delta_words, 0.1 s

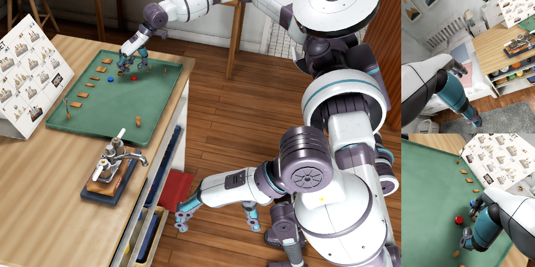R -224 1051 1500, 0 100 0, -89 0 -46, 19, tips 24 30 133, 26 86 135, 9 55 93. L 83 699 488, -1 100 0, 100 1 -6, 119, tips 21 14 152, 30 -130 154, 6 -130 154. Camera 1927, 4 68 73, 100 -6 0

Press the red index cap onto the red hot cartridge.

R up 1 tipaway 0 open 1t500500500i500500500m500500500 L up 1 tipaway 0
